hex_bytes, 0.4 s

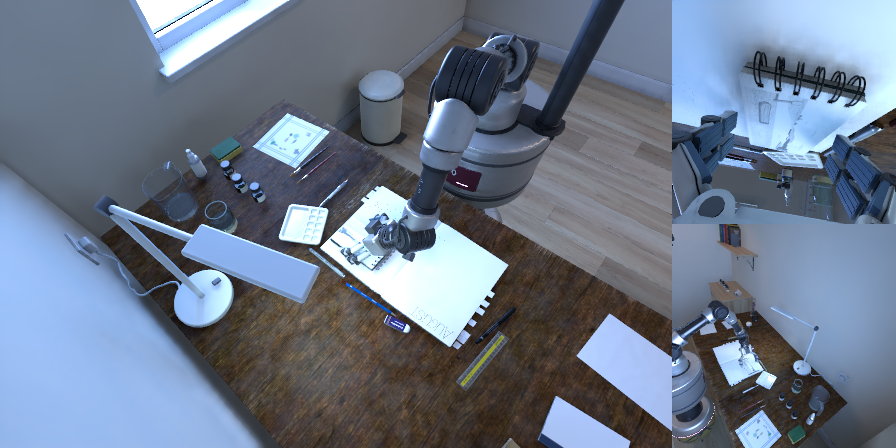R -18 911 527, -47 77 44, -68 0 -73, 117. Camera 948, -8 84 54, 100 10 0

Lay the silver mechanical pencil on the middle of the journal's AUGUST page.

58B7636C98BE8D197612E
